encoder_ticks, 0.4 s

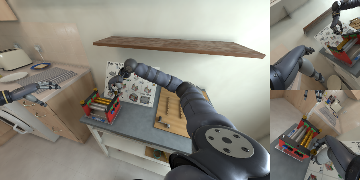R joints 68 50 -55 101 75 -72 5, 578 -195 154, 1 0 -100, 77 64 1, 18, tips 15 30 124, 24 62 125, 6 64 125, -10 43 56, -22 42 51. L joints 66 26 -34 53 107 -71 -63, 702 140 194, 19 -54 -82, -27 78 -57, 96, tips 15 12 123, 21 -106 124, 4 -106 125, -13 -107 122, -28 -104 102. Torso joints 682. Base. Head -33 39. Camera 122 -47 545, 65 -43 -63, -55 -84 0
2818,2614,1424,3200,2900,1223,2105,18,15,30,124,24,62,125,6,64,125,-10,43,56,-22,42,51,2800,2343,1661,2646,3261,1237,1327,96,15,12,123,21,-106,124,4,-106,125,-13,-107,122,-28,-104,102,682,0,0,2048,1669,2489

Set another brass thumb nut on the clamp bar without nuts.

2811,2611,1418,3197,2891,1226,2104,2,16,39,122,23,58,124,6,59,123,-10,44,55,-21,42,51,2800,2343,1661,2646,3261,1237,1327,96,15,12,123,21,-106,124,4,-106,125,-13,-107,122,-28,-104,102,682,0,0,2048,1670,2490
